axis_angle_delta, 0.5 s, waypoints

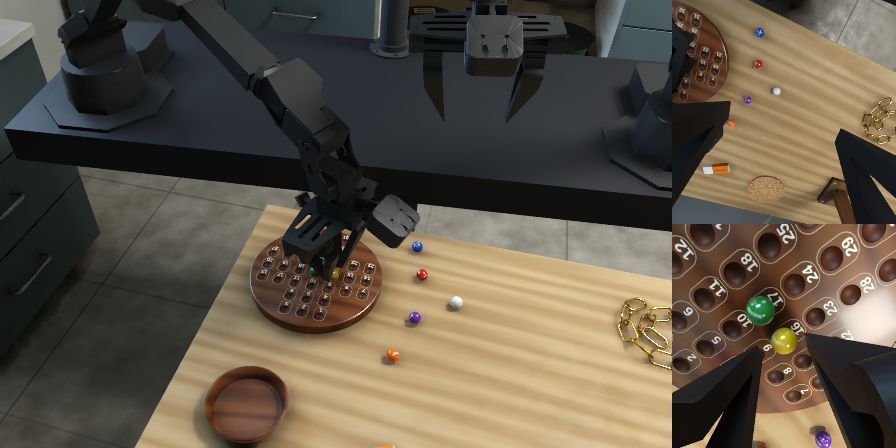R 379 -16 37, 3 6 -100, -91 41 0, 28. L 332 134 265, 2 6 -100, -4 100 5, 66. Camera 937 80 644, -72 -12 -68, -17 99 0

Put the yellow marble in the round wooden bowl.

right position: 0.0 0.0 -0.7; rotation: 0.20 -0.96 0.20 0.1; gripper: 2.8
left position: 0.0 0.0 0.0
